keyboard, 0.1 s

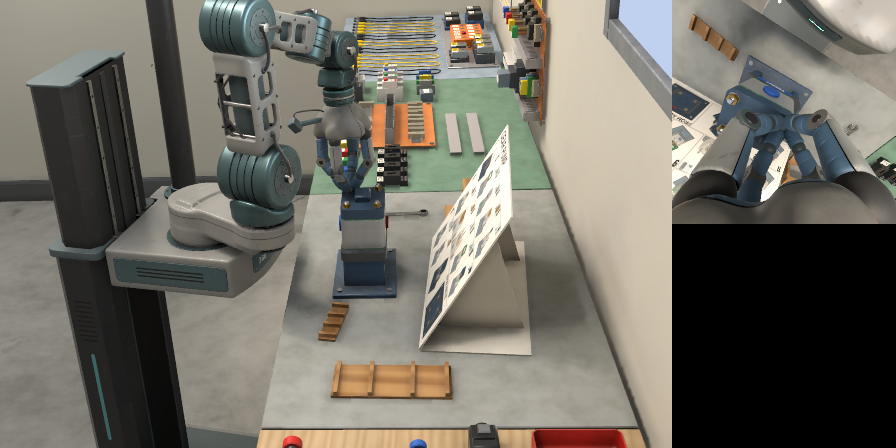R -14 722 1650, 5 100 -7, 34 5 94, 7, tips 0 -12 158, 12 0 158, 0 14 159, -13 0 158. Base. Camera 1713, -2 44 90, 100 5 0

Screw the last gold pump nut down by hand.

> e12 l1 x7 middle 0 -1 -1
